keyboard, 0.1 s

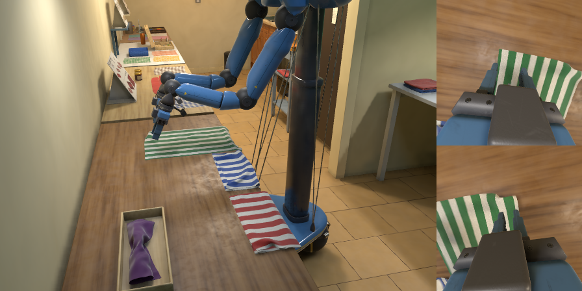R -330 662 1744, -34 94 -7, -20 0 98, 20. L -292 633 1492, -40 91 -8, -20 0 98, 48. Base. Camera 1540, -1 42 91, 100 2 0

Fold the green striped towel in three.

R> f9
